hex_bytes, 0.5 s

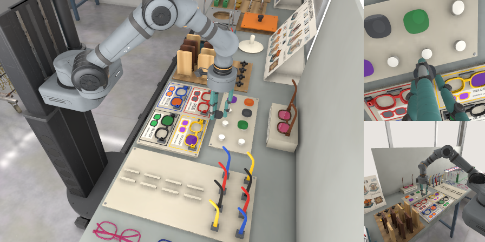R 141 724 754, 1 100 -1, 23 -1 -97, 45. Camera 768, 0 72 70, 100 0 0

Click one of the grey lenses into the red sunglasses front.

67A48A829800800800A9C
